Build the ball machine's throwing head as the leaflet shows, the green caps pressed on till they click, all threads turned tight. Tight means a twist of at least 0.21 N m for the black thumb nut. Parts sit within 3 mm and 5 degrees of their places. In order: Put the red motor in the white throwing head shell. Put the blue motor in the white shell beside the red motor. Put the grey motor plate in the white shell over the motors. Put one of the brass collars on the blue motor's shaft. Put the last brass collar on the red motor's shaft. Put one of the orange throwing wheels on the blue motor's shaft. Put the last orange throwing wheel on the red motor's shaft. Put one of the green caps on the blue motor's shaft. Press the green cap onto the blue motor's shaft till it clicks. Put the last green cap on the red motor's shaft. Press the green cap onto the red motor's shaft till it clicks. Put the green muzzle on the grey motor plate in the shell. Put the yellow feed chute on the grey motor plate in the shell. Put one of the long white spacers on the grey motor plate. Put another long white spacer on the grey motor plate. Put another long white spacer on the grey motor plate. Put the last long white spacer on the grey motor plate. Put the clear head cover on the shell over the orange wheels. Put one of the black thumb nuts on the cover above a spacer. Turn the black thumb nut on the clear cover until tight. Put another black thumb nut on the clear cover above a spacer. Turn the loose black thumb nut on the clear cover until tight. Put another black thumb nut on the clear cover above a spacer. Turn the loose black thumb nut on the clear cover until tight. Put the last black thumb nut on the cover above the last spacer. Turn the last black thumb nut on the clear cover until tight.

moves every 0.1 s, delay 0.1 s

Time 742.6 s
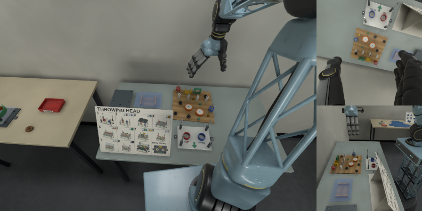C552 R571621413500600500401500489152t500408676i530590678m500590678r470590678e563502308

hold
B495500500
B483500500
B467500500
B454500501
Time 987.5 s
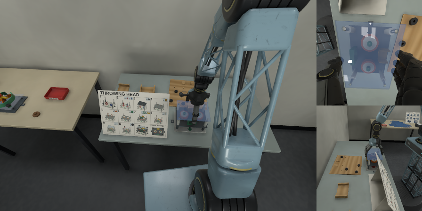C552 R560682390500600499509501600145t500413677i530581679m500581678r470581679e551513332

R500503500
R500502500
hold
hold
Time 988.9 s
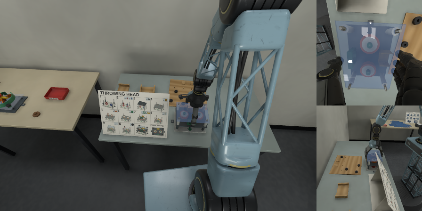C552 R560686390500600499509501600145t500413677i530581679m500581678r470581679e551515337

hold
Rt500515504i500491502m500490502r500491502
Rt500505502i500497501m500497501r500497501
Rt500499500i500501500m500501500r500501500
hold
Ri500501500m500501500r500501500
Rt500500501i500501500m500501500r500501500
Rt500498500i500503500m500503500r500503500
Rt500494498i500509499m500509499r500508499
Rt500490495i500511497m500511497r500511497
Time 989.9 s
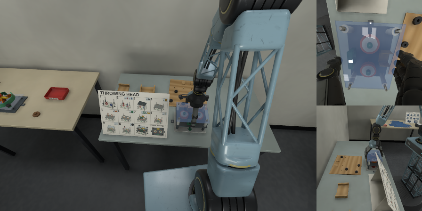C552 R560686390500600499509501600151t500409676i530584678m500584678r470584678e551515336

Rt500493496
Rt500497498
Ri500502499
Rm500501500
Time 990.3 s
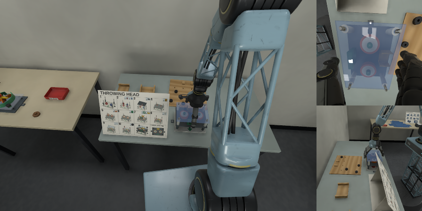C552 R560686390500600499509501600152t500402673i530595675m500595675r470595676e551515336

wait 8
R500499500
R500498500
R500494500
R500489500
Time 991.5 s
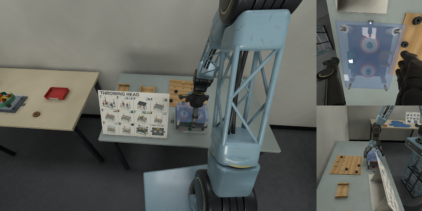C552 R560686390500600499509501600152t500402673i530595675m500595675r470595675e551515336

R500483500
R500481500
R500487500
hold
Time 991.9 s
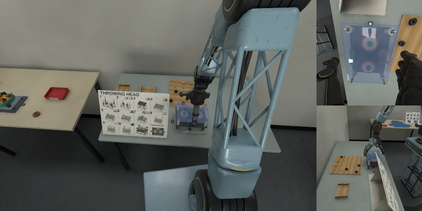C552 R560680390500600499509501600152t500402673i530595675m500595675r470595675e550512331

hold
hold
hold
Rt500501501
Rt500502502i500498501m500498501r500498501
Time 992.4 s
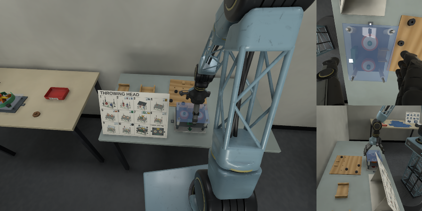C552 R560679390500600499509501600152t500402673i530595675m500595675r470595675e550511330

Rt500504503i500497502m500496502r500497502
Rt500504503i500496503m500495503r500496503
Rt500504502i500497502r500497502
hold
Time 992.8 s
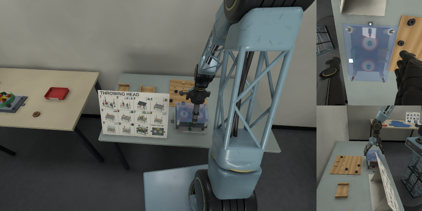C552 R560679390500600499509501600152t500405675i530592677m500592677r470592677e550511330

hold
hold
R500500502500501500500t500501500i500498500m500498500r500498500
R499499504500502500500t500505500i500494500m500495500r500494500
R498498508500504500500t500508500i500491500m500492500r500491500
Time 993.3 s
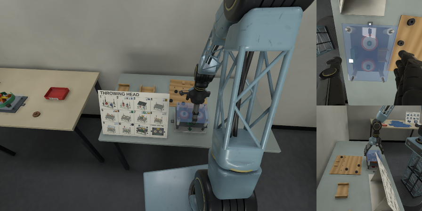C552 R560679391500600499510501600152t500408676i530590678m500589678r470590678e550512330

R498497510500506500500t500510500i500490500m500490500r500490500
R498497513500508500500t500510500i500490500m500490500r500490500
R498496515500509500500t500509500i500490500m500490500r500490500
R497496517501509500500t500507499i500489499m500490499r500489499
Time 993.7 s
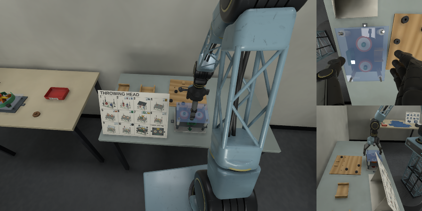C552 R559677395500600499519501598134t500419677i530577678m500577679r470577679e549512332

R497496517501509500500t500506499i500489499m500490499r500489499
R497496517500509500500t500506500i500489500m500490500r500489500
R497497517500509500500t500507500i500489500m500490500r500490500
R497497517500509500500t500508500i500489500m500489500r500489500
